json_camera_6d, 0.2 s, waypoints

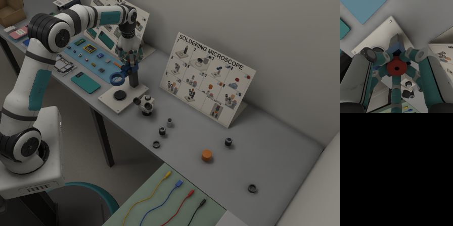R -183 -249 1441, -2 62 79, 74 54 -41, 31, tips 0 -23 147, 22 -8 146, 13 20 146, -14 19 146, -21 -6 146. Base. Camera 1930, 2 -62 -79
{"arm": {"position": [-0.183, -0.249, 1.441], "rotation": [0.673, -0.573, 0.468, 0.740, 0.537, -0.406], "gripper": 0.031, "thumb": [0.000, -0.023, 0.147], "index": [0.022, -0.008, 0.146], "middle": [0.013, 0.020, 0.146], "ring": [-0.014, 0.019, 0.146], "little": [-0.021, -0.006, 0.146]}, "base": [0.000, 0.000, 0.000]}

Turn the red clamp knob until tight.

{"arm": {"position": [-0.182, -0.250, 1.442], "rotation": [0.932, -0.273, 0.238, 0.362, 0.736, -0.572], "gripper": 0.016, "thumb": [0.000, -0.011, 0.141], "index": [0.009, -0.002, 0.139], "middle": [0.006, 0.008, 0.139], "ring": [-0.004, 0.006, 0.138], "little": [-0.005, -0.002, 0.139]}, "base": [0.000, 0.000, -0.001]}
